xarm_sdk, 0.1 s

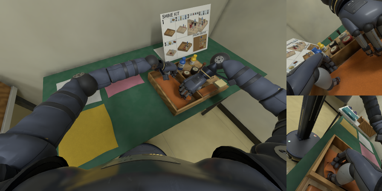R 420 -272 31, -1 2 -100, -40 92 2, 24, tips 16 26 125, 21 65 126, 4 65 125, -13 65 122, -28 67 109. L 568 -206 30, 10 -23 -97, -39 89 -26, 21, tips 15 -29 124, 21 -64 125, 4 -65 125, -13 -65 121, -28 -66 109. Base. Head -3 57. Camera 120 -4 525, 54 -3 -84, -5 -100 0
right.set_servo_cartesian([420.3, -272.1, 30.8, 179.0, -0.1, -156.4])
right.set_gripper_position(210)
right.move_thumb(16.3, 26.2, 125.0)
right.move_index(20.9, 65.4, 125.5)
right.move_middle(4.1, 64.6, 125.5)
right.move_ring(-13.0, 64.8, 122.1)
right.move_little(-28.0, 66.7, 109.3)
left.set_servo_cartesian([568.4, -206.4, 30.5, -165.2, -0.1, -156.4])
left.set_gripper_position(184)
left.move_thumb(15.2, -28.6, 124.3)
left.move_index(21.0, -64.2, 125.4)
left.move_middle(4.2, -64.5, 125.4)
left.move_ring(-12.7, -65.1, 121.4)
left.move_little(-27.6, -66.5, 109.3)
base.move(0.0, 0.0, 0.0)
head.move(-2.9, 57.4)

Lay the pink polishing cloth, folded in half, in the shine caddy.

right.set_gripper_position(184)
right.move_thumb(14.9, 28.7, 124.7)
right.move_index(20.7, 64.5, 125.5)
right.move_middle(4.2, 64.6, 125.4)
right.move_ring(-13.0, 64.1, 122.1)
right.move_little(-27.9, 66.9, 109.3)
left.set_gripper_position(175)
left.move_thumb(15.2, -29.6, 124.3)
left.move_index(21.1, -64.6, 125.6)
left.move_middle(4.2, -64.7, 125.7)
left.move_ring(-12.7, -65.3, 121.4)
left.move_little(-27.5, -66.6, 109.3)
head.move(-3.1, 57.3)
